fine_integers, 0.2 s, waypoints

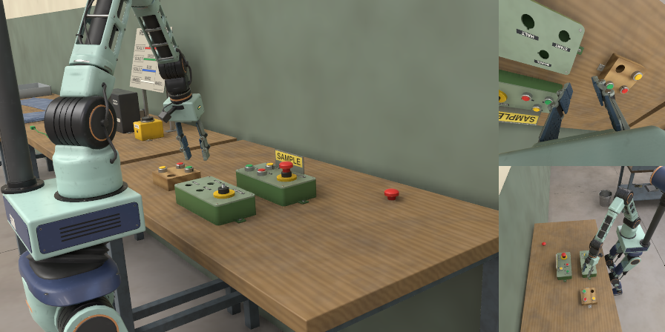R 447 334 131, 25 18 -95, -59 80 -1, 48. Base. Camera -275 -1117 522, 51 82 -27, 84 -54 -7
44718,33357,13086,-8890,26921,1323,4829,0,0,0

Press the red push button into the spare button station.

46506,44436,12994,-2630,28009,287,4829,-14,2,2
